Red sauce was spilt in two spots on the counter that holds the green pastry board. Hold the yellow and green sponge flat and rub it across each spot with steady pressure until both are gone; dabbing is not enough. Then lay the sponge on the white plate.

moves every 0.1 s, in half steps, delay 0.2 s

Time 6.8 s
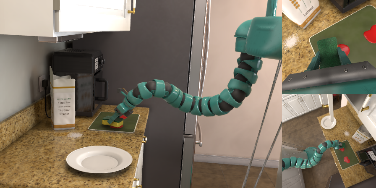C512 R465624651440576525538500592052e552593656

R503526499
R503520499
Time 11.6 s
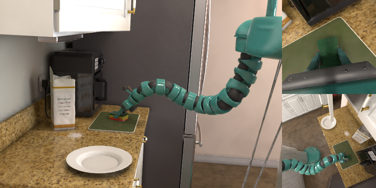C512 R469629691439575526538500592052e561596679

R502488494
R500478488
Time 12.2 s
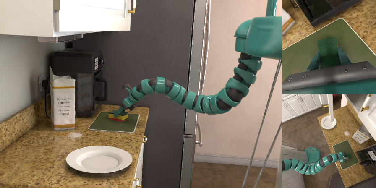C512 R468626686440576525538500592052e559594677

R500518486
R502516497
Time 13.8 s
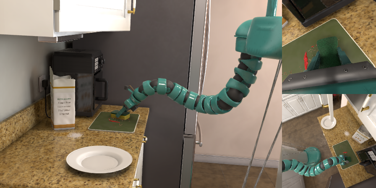C512 R469629692439575525538500592052e561596679

R519502425
R520502427
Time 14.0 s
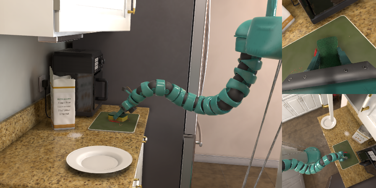C512 R470629681439575526538500592052e560597675

R515502439
R512500455
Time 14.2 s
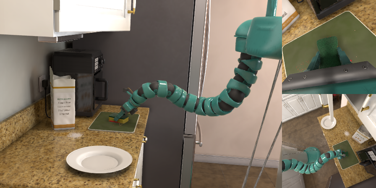C512 R471629676439575526538500592052e561598672

R507490474
R502478482
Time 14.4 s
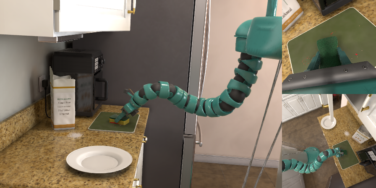C512 R472629671439575526538500592052e561599670

R493476474
R487484461
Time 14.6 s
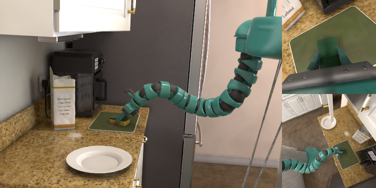C512 R472627670439575525538500592052e560598670

R487502461
R493514474
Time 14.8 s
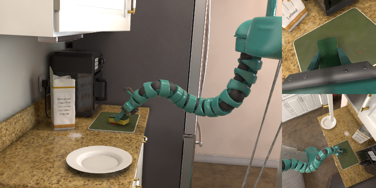C512 R470625665439575525538500592052e558597667

R499520487
R500518493
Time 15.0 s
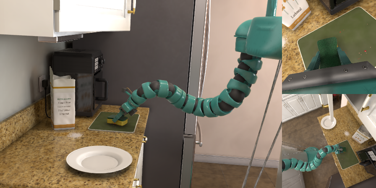C512 R469628663440576525538500592052e557597664

R496510483
R490504468
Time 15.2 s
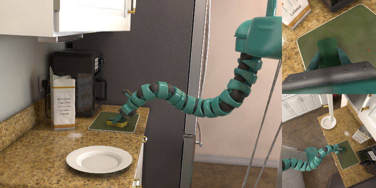C512 R469629663440576525538500592052e557598664

R484502457
R486498458
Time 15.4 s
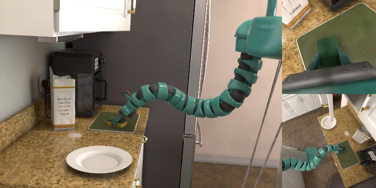C512 R468629660440576526539500592052e556598661

R490488470
R496476481
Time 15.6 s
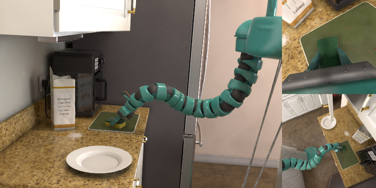C512 R467629656440576526539500592052e554598658

R493464474
R486458455
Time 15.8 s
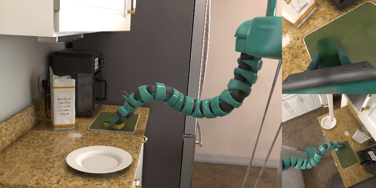C512 R466627654440576525538500592052e553597657

R474458429
R466464415
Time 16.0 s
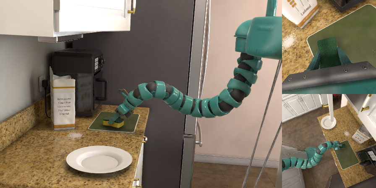C512 R464622649440576525538500592052e551595653

R469476414
R473482424
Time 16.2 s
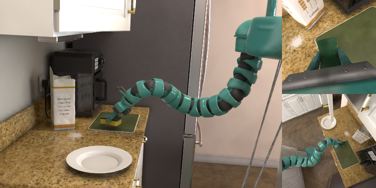C512 R460619640440576525538500592052e546592645

R480488442
R487494461
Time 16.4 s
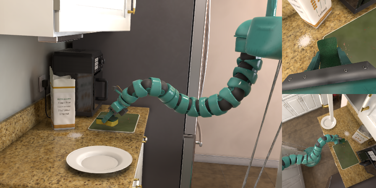C512 R457618634440576525538500592052e543590637

R494494480
R500496493
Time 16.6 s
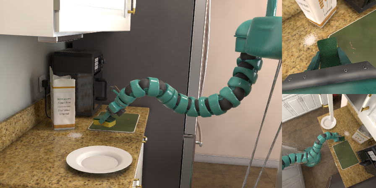C512 R456618630440576525538500592052e542589632

hold
hold
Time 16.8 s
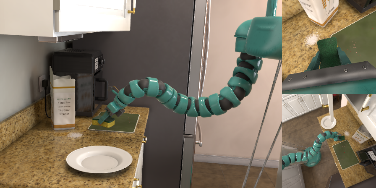C512 R455617629440576525538500592052e542589631

hold
R501498498
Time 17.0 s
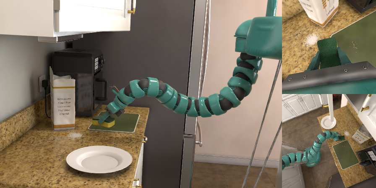C512 R455617629440576525538500592052e542589631

hold
hold
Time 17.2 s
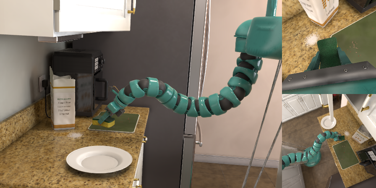C512 R455617629440576525538500592052e542589631

hold
R502498497
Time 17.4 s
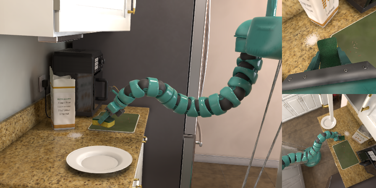C512 R455617629440576525538500592052e542589631

R503496488
R504492472500498500500
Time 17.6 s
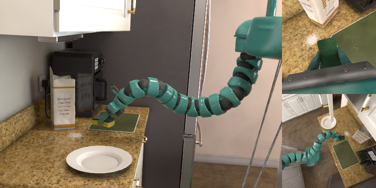C512 R455617629440576525538500592052e542589631

R505490444500492500500
R506488419500484500500
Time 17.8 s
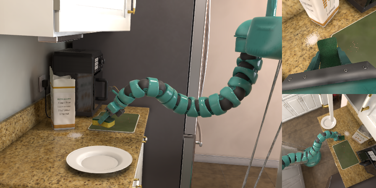C512 R456617626440576525538500593052e542589630

R508488397500480500500
R511490384500476500500
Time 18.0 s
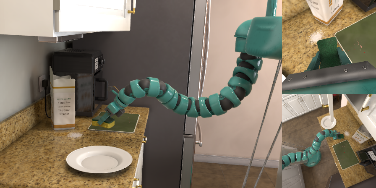C512 R456616619438576522533500594052e542588626

R512492380500474500500
R511494382500474500500
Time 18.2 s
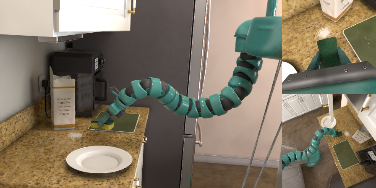C512 R457615607437576516525500597052e542588619

R511496382500476500500
R512498380500476500500
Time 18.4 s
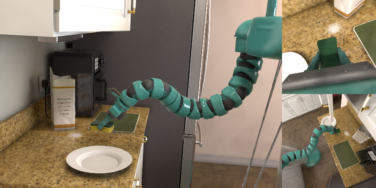C512 R457614595436576510516500599052e543588613

R512498380499474502500
R512498380499474502500
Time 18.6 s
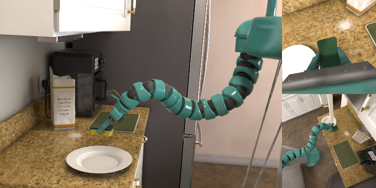C512 R459614579435576504505500600052e544587605

R513504383500474500500
R513510383500476500500
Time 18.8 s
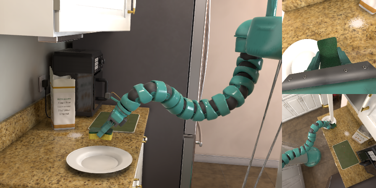C512 R459614567435576497496500600052e545586598

R512520387499476502500
R513532397499476502500
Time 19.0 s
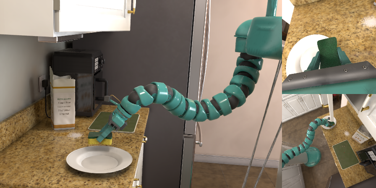C512 R460616558435576493489500599052e546585590

R509542430499480502500
R507550459500486500500
